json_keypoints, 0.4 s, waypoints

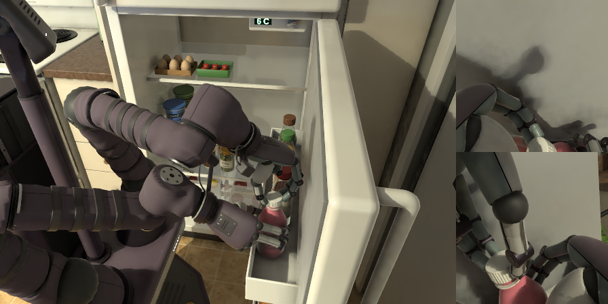R 491 -44 26, 53 58 -62, 74 -67 0, 55, tips 15 6 140, 24 76 141, 6 76 141, -9 37 57, -23 35 52. L 494 -39 99, 3 3 -100, -86 -51 -4, 26, tips 15 -21 139, 23 -62 140, 7 -62 140, -9 -36 58, -23 -35 52. Camera 508 -546 585, -17 79 -59, 98 19 -2
{"right": {"points": [427.3, -114.0, 99.9, 462.8, -18.8, 25.8, 518.4, -68.7, 26.0], "thumb": [15.3, 6.1, 139.9], "index": [24.5, 75.6, 140.8], "middle": [6.1, 75.9, 140.7], "ring": [-8.9, 36.5, 57.3], "little": [-23.0, 35.4, 52.1]}, "left": {"points": [489.6, -43.0, 219.1, 473.9, -51.1, 98.2, 513.5, -27.5, 100.3], "thumb": [15.3, -20.8, 139.3], "index": [23.3, -61.6, 139.8], "middle": [6.7, -62.3, 140.5], "ring": [-8.8, -36.3, 57.6], "little": [-23.4, -35.3, 51.6]}}

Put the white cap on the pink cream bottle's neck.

{"right": {"points": [427.2, -113.5, 99.6, 468.0, -23.4, 25.3, 512.7, -63.5, 25.5], "thumb": [15.5, 35.1, 134.9], "index": [21.8, 60.0, 137.2], "middle": [6.3, 60.1, 136.2], "ring": [-8.8, 36.6, 57.4], "little": [-23.1, 34.6, 52.8]}, "left": {"points": [488.1, -37.4, 217.4, 478.1, -33.5, 96.8, 507.6, -43.9, 98.1], "thumb": [15.3, -35.0, 136.3], "index": [22.7, -54.1, 137.8], "middle": [6.7, -56.4, 138.5], "ring": [-8.7, -36.3, 57.6], "little": [-23.4, -35.1, 52.0]}}
